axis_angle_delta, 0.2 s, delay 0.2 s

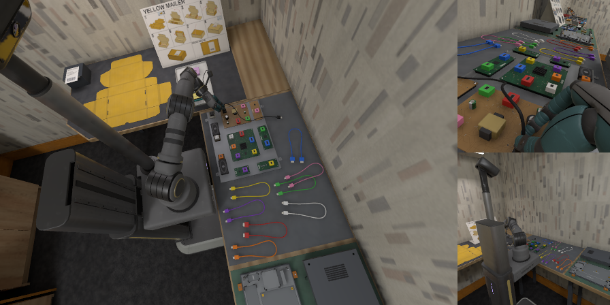R 312 388 52, 58 -6 -81, -1 -100 6, 0, tips 15 32 104, 14 45 105, 5 37 60. Base. Camera 307 -238 903, -2 41 -91, 97 -22 -12

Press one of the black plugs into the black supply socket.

position: -0.1 0.1 -1.4; rotation: -0.36 0.91 0.18 0.5; thumb: -0.1 0.9 -0.3; index: 0.2 -1.0 -0.4; middle: 0.0 0.0 -0.4
base: 0.0 0.0 0.0
